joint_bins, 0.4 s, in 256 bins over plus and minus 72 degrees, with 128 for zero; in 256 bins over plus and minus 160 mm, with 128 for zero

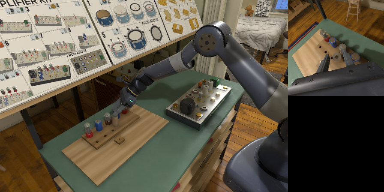R joints -20 61 62 57 41 90, 648 341 113, 23 67 -71, 94 -34 -1, 42. Torso joints 542. Base. Camera -27 611 647, 71 -46 -54, -56 -83 -2

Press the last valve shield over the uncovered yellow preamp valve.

128 132 128 132 126 123 98 128 128 128 128
